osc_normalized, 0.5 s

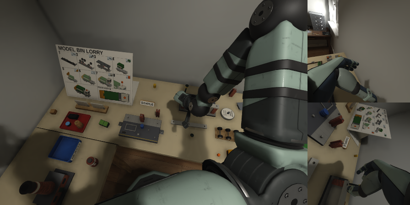R 425 -273 986, 22 -42 -88, 90 44 2, 25, tips 12 13 105, 13 66 105, 5 36 62, -9 34 55. L 361 451 1242, 66 55 -51, 72 -65 24, 81, tips 13 10 103, 18 -89 104, 3 -89 105, -11 -90 102. Base. Head -18 57. Camera 120 -23 1564, 51 -17 -84, -31 -95 0

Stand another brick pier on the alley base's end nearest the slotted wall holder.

[0.045, -0.735, 0.048, -0.001, 0.010, -0.495, 0.37, 0.000, 0.000, 0.000, 0.000, 0.000, 0.000, 0.000, 0.000, 0.000, 0.000, 0.000, 0.000, 0.000, 0.000, 0.000, 0.000, 0.000, 0.000, -1.00, 0.000, 0.000, 0.000, 0.000, 0.000, 0.000, 0.000, 0.000, 0.000, 0.000, 0.000, 0.000, 0.000, 0.000, 0.000, 0.000, 0.000]
